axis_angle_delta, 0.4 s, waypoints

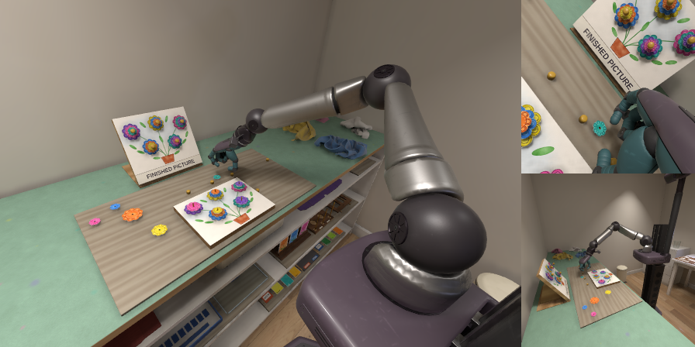R 665 79 67, 0 0 -100, 82 58 0, 21, tips 16 22 106, 17 72 107, 6 43 73, -10 41 63, -22 39 56. Base. Camera -3 366 542, 69 -47 -56, -51 -86 9

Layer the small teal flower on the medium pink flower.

position: 3.5 1.1 -1.6; rotation: 0.00 -0.08 1.00 1.0; gripper: 2.1; thumb: 0.0 0.0 0.0; index: 0.0 0.0 0.1; middle: 0.0 0.0 0.0; ring: 0.0 -0.1 0.2; little: 0.0 0.0 0.3
base: 0.0 0.0 0.0
